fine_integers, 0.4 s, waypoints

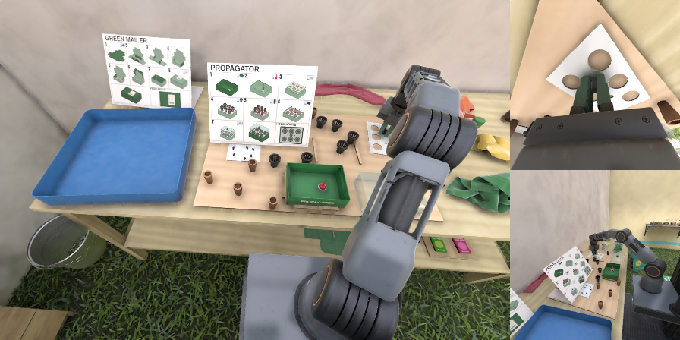R 591 -252 27, 0 0 -100, -63 -77 0, 10. Base. Camera 13 171 553, 59 3 -81, 6 -100 0
59067,-25235,2667,29546,-10578,0,1033,0,0,0

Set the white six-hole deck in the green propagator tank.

59067,-25235,3067,29548,-10570,14,736,0,0,0
